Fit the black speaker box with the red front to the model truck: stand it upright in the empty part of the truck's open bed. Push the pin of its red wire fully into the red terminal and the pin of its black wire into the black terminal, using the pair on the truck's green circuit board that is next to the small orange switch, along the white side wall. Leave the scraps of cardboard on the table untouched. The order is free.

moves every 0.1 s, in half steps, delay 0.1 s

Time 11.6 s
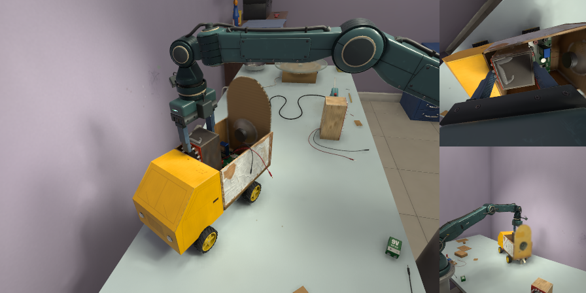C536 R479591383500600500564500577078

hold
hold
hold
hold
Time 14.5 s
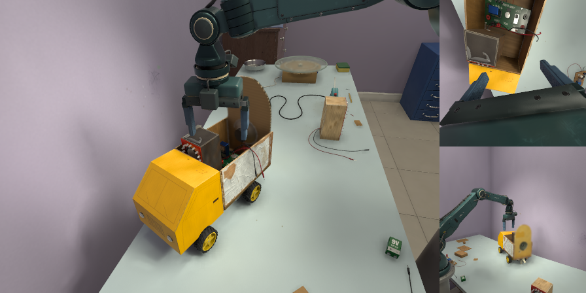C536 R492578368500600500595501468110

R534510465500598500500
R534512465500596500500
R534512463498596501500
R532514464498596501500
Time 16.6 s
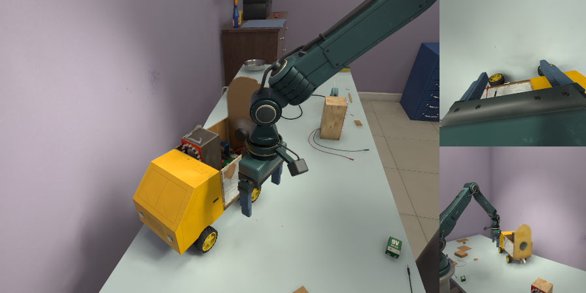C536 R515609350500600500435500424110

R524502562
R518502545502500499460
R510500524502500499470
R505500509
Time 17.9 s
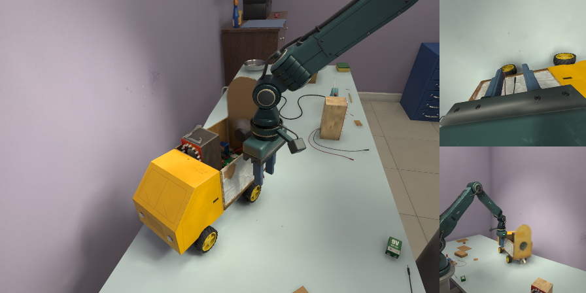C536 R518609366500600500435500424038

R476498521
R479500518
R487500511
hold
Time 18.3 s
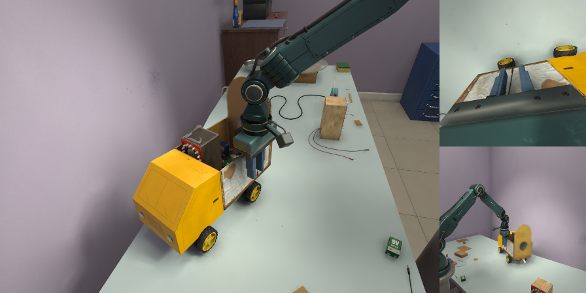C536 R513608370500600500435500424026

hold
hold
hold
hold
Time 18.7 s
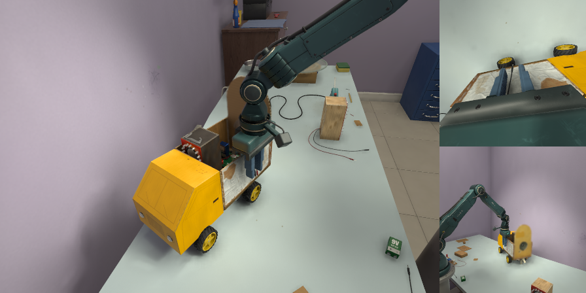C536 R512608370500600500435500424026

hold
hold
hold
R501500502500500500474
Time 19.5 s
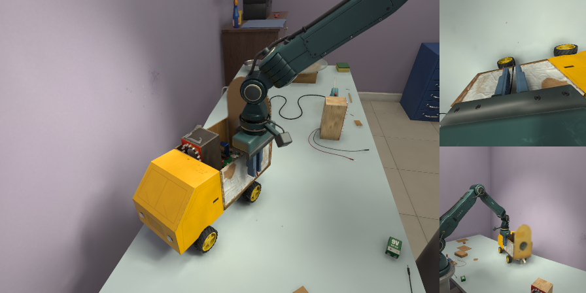C536 R513608370500600500435500424004

hold
hold
hold
hold
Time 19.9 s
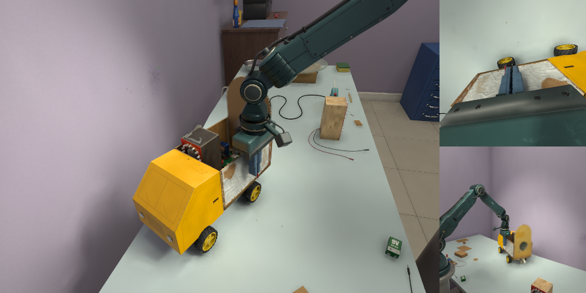C536 R513608370500600500435500424003

hold
hold
hold
hold
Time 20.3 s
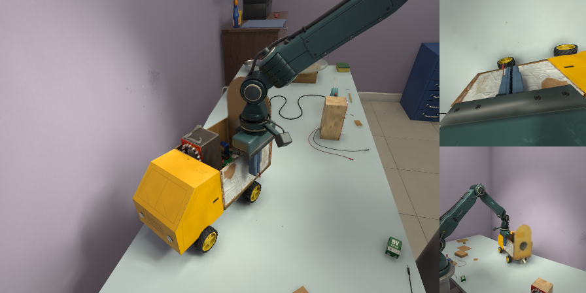C536 R513608370500600500435500424003

hold
R497476499500482500500
R497448497500462500500
R496416495500440500500
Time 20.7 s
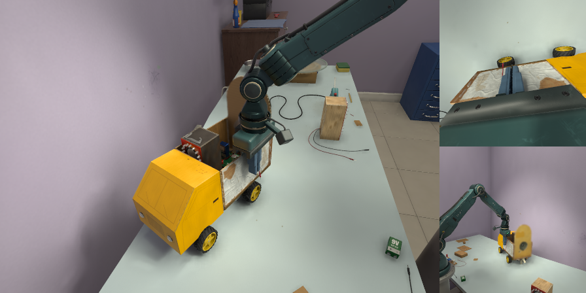C536 R512605370500600500441500419003

R499402496500426500500
R496408499500414500500
R491428503499406498500
R484460508499402498500
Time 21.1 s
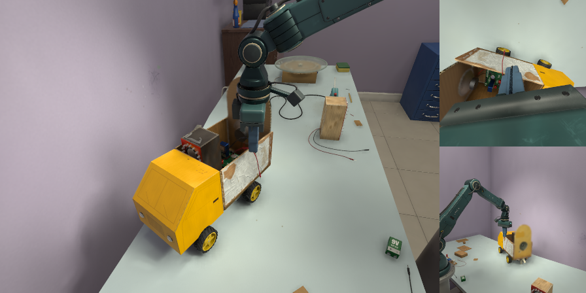C536 R512588369499600500490500401003

R481484513500400500500
R480498515500398500500
R480500515500400500500
R478500516500400500500
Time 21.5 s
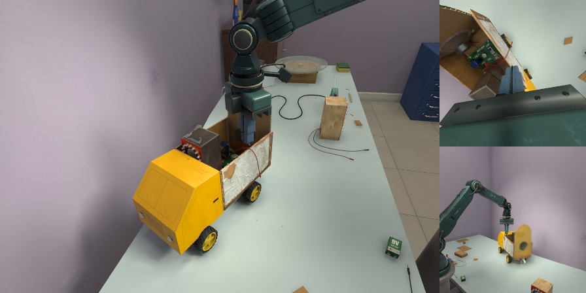C536 R508584372500600500555500417003

R481500517501400502500
R493506522501402502500
R503510527501402502500
R514516533500404500500
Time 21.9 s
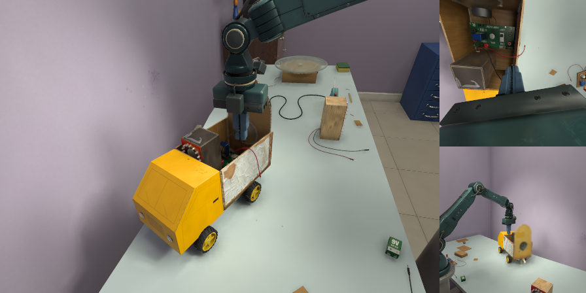C536 R505584376499600500595501470003

R519518536502404499500
R522520539502404499500
R523520541500404500500
R521536535492412494500
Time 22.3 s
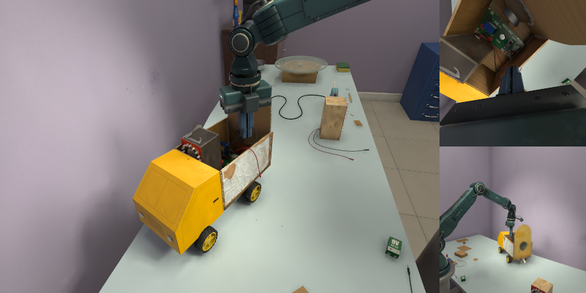C536 R509588383500600500594500535003

R515556531485422488500
R507568521481444483500
R501568510481468483500
R501560502487486488500
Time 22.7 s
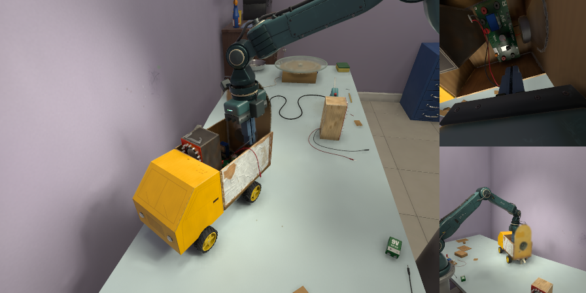C536 R511599388509599492567500574003

R502546499
R502526499
R500512500
hold
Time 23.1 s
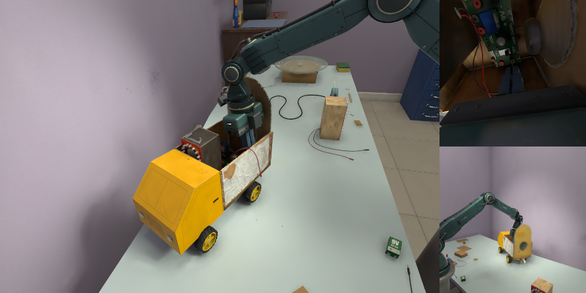C536 R512607388514598488565500576003

hold
hold
R500508500
R502516499
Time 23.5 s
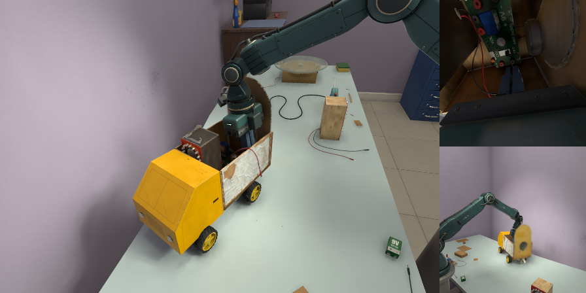C536 R512607388514598488565500576003

R503518497
R504514494
R506512494
R507512495
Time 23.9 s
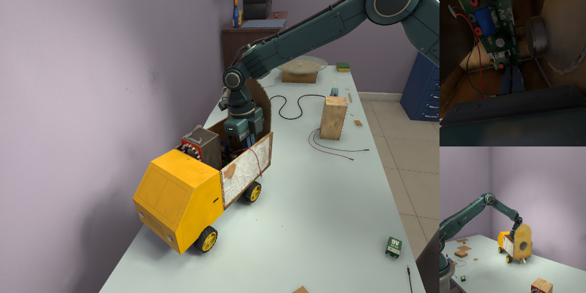C536 R512610388514598488565500576003

R503510497
R503512497
R503514497
R502514499
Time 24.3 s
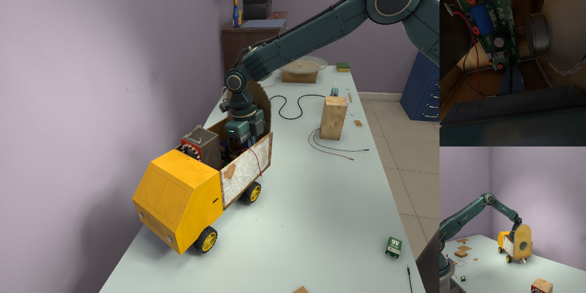C536 R513612387513599489565500576003

hold
hold
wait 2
R504508499
R504512499
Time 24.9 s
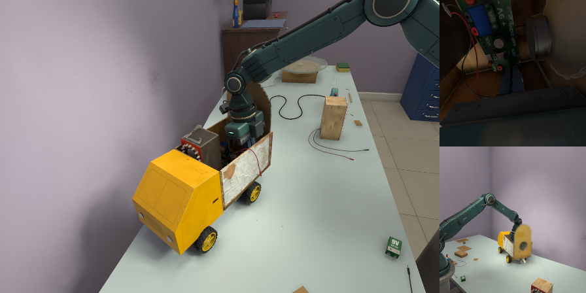C536 R512613387513598489565500576003

R504514499
R503516497
hold
hold
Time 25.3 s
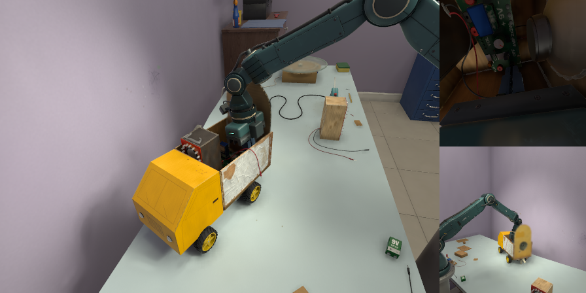C536 R512613387513598489565500576003

R504516499
R504508499
R504502499
R504500499
R504498499
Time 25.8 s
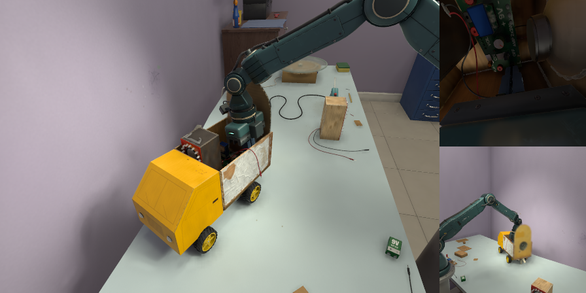C536 R512613387513598489565500576003

hold
hold
hold
hold
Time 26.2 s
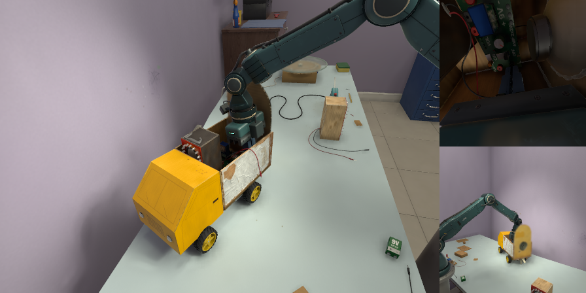C536 R513613387513598489565500576003

R502500499500500500510
hold
hold
hold
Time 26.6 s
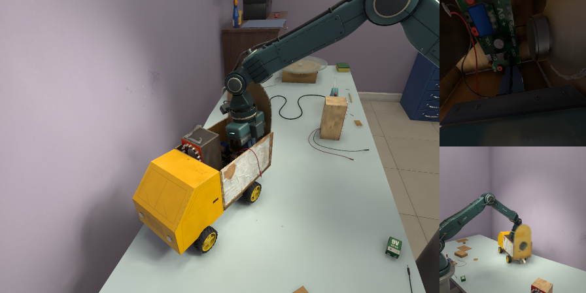C536 R513613387513599489565500576003

hold
hold
R498498501
R496482501501500502500
R491458505504500505500
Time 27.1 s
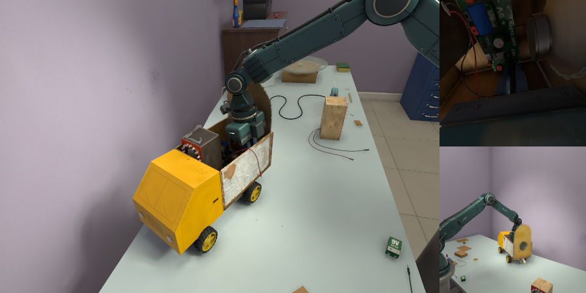C536 R513613387513598489565500576013

R486428509510504509500
R479406507513512512500
R474410492512536511500
R470430474511564509500
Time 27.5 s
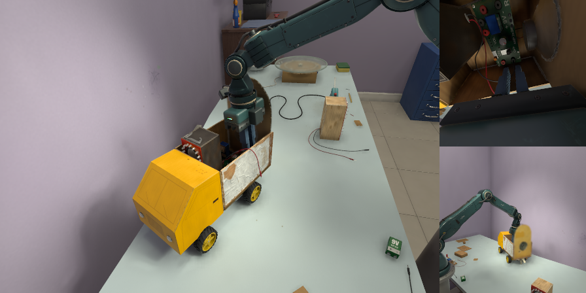C536 R510600388507600493567500574013

R469452460510586505500
R474464454508594504500
R482476455505598502500
R496488459505598502500
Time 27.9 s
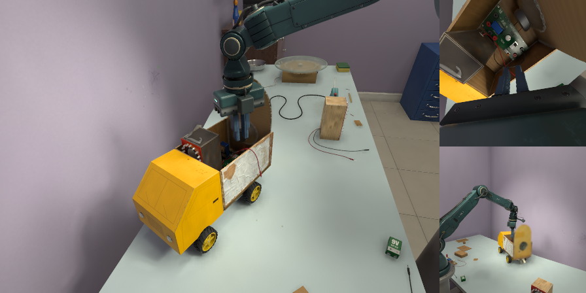C536 R505589382501600498595499531013

R506498462503598501500
R513502464500596500500
R513502466500598500500
R515502463500596500500
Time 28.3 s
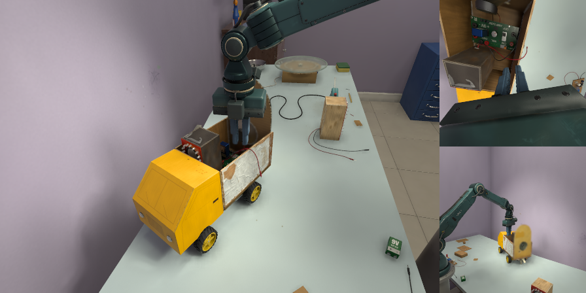C536 R505587374499600500594501465013

R515502463500596500500
R515502465498596501500
R515504463498598501500
R515504463500598500500
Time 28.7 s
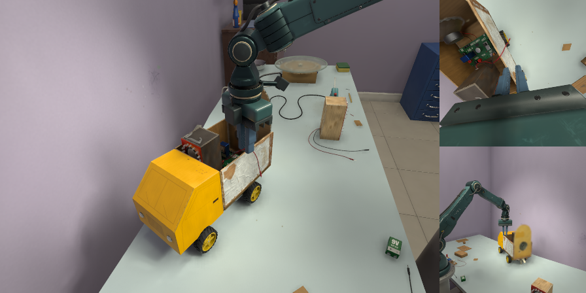C536 R508588367500600500552501415013

R515508459499598498500
R515520450500594500500
R514530442498590501500
R512540437500586500500
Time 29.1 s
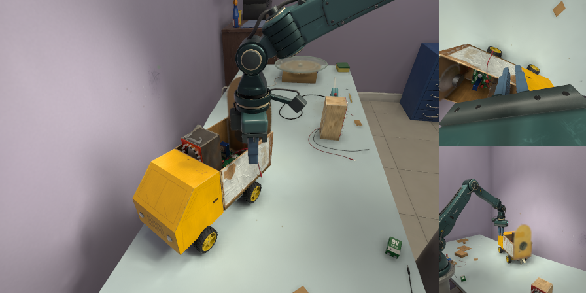C536 R511590359500600500488500401013

R512546437500582500500
R508548451500562500500
R505546473498534501500
R501534491
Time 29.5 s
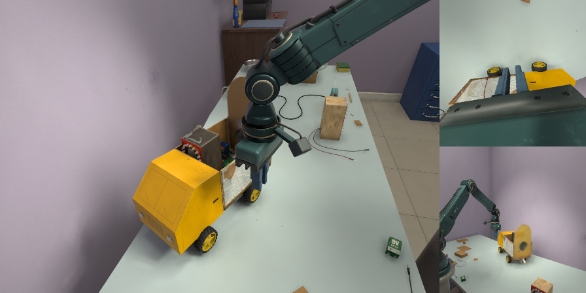C536 R513599347500600501439500421013

hold
hold
R501500502
hold
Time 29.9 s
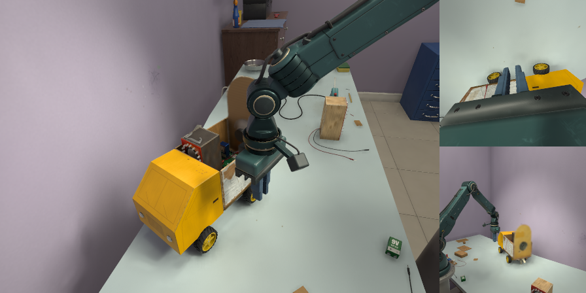C536 R513603346500600500435500424013

hold
R501502504500500500527
R509510520
R519522542
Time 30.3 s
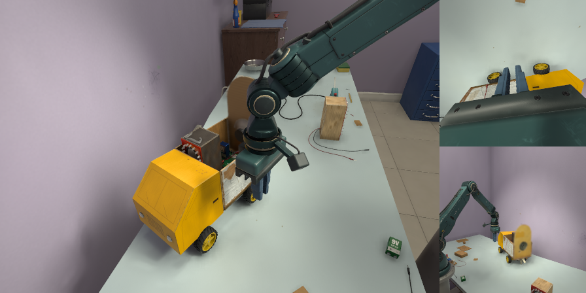C536 R513603346500600500435500424013

R527530560
R532536569
R534536573
R532536569
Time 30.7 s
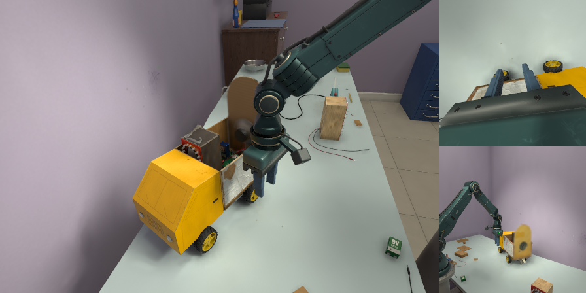C536 R518608356500600500435499424040

R527530558
R520522544
R511512526
hold
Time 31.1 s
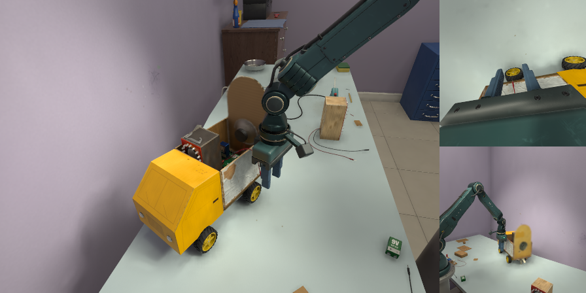C536 R524614368500600500435499424040

hold
hold
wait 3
R488498508500500500484
R476496517
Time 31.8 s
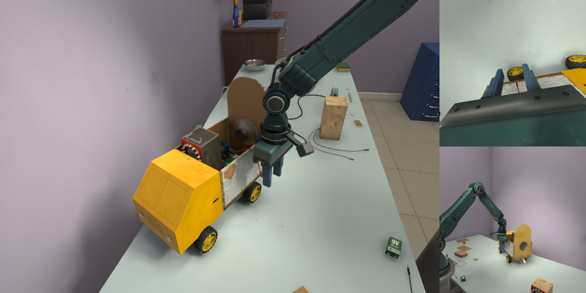C536 R524615369500600500435500424040

R471496521
R473496520
R475498519
R479500518
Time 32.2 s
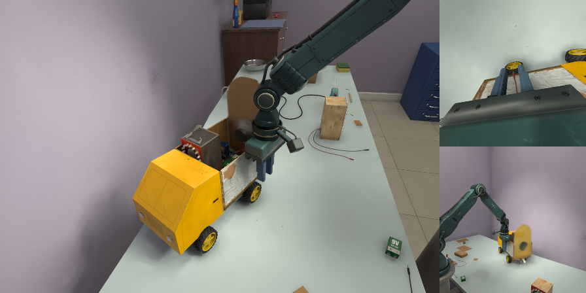C536 R519614373500600500435500424024

R485500512
hold
hold
hold
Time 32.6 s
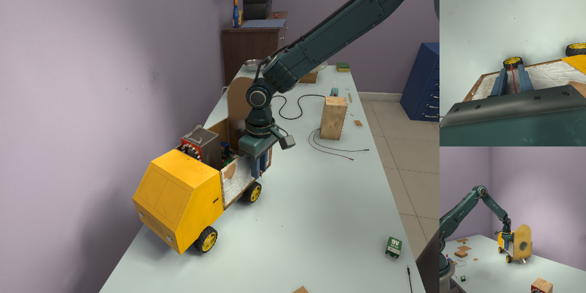C536 R516614375500600500435500424024

hold
R500500500500500500476
hold
hold
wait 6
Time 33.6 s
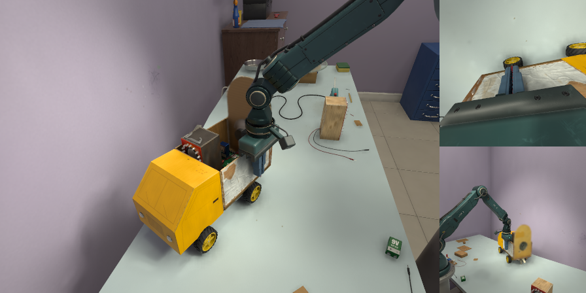C536 R516614375500600500435500424003

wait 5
R499474496500486500500
R498444494500468500500
R494412489500448500500
R494396487500436500500
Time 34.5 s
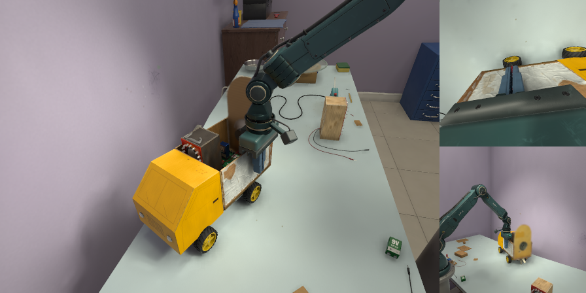C536 R516609375500600500443500418003

R489388487500424500500
R488396489500414500500
R482430498500404500500
R479470505500400500500
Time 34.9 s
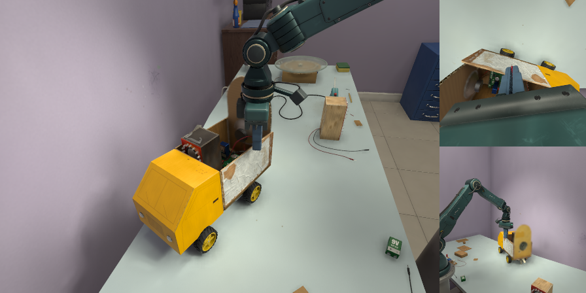C536 R514588373499600500490500400003

R474494509500396500500
R474498509500394500500
R472498512502394499500
R476500510502396499500
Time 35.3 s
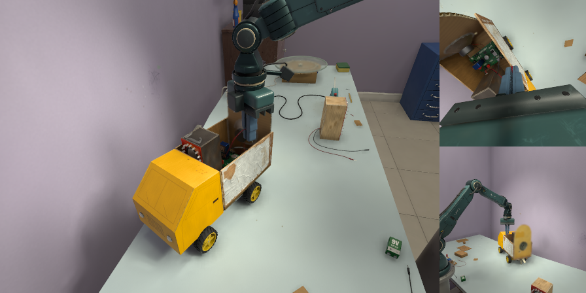C536 R509584374500600500557500418003

R482504515501398502500
R491510518500400500500
R502516525500402500500
R509518526500402500500
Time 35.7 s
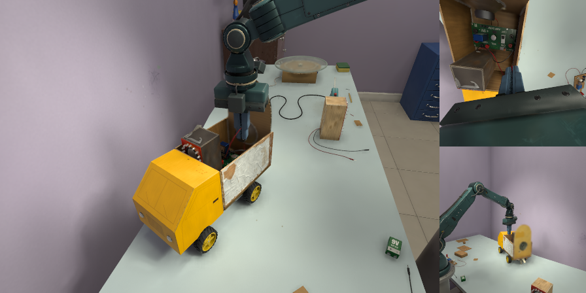C536 R506585377500600500597500474003

R514520527500404500500
R514520527500406500500
R511534526495410498500
R508554523486418490500
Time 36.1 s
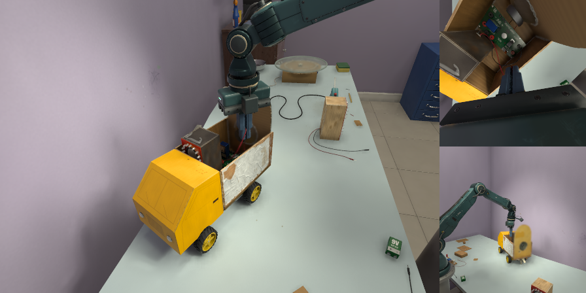C536 R508589382500600500592500539003

R503568516480436484500
R497570503481462483500
R492560494487484488500
R489548487
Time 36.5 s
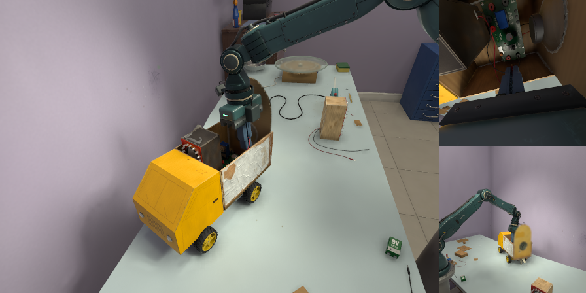C536 R509600385511599491566500575003

R492530488
R495514493
hold
hold
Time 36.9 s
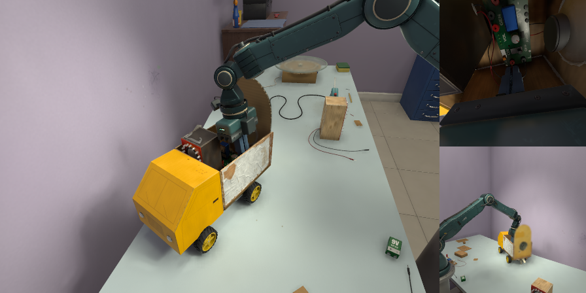C536 R507607383513598488565500576003

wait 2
R501508497
R503514497
R504518494
R504514494
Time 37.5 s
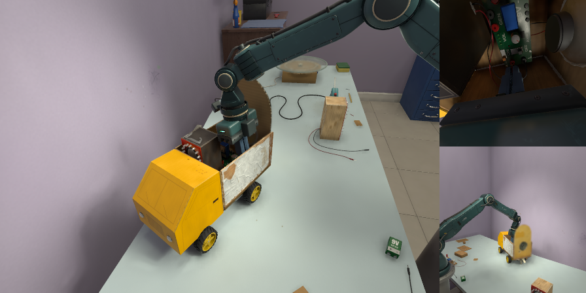C536 R507609383513598488565500576003

R506512494
R507512495
R503510497
R502508499
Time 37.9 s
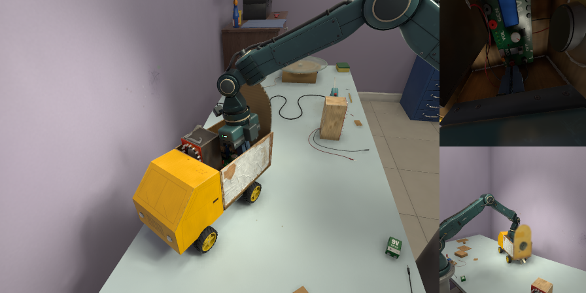C536 R508611382513598489565500576003

R502510499
R502512499
hold
hold
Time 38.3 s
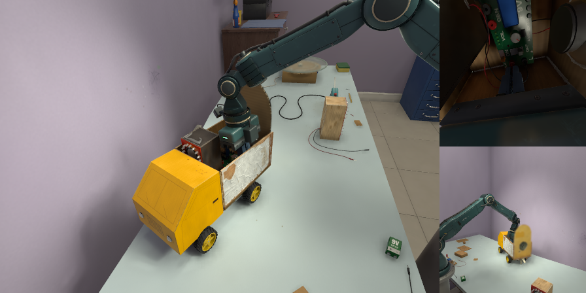C536 R508612382513599489565500576003

hold
R500510500
R500514500
R500514500
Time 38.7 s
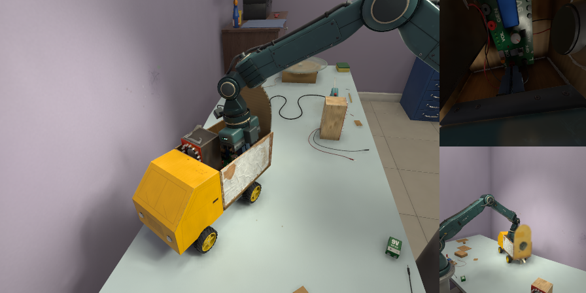C536 R508613382513598489565500576003

R502512499
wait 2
R502506499
R502502499
R502500499
R500498500
hold
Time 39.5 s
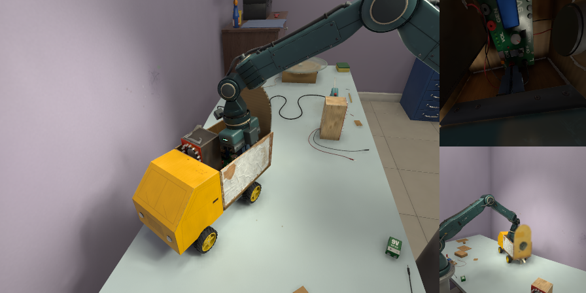C536 R508614382513598489565500576003

hold
R500498500500500500510
hold
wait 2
R500498500
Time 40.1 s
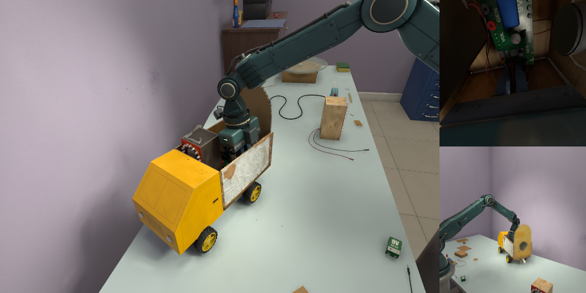C536 R508613382513598489565500576013

R497482503501500502500
R494462506504500505500
R489438510507500508500
R488424508510500509500
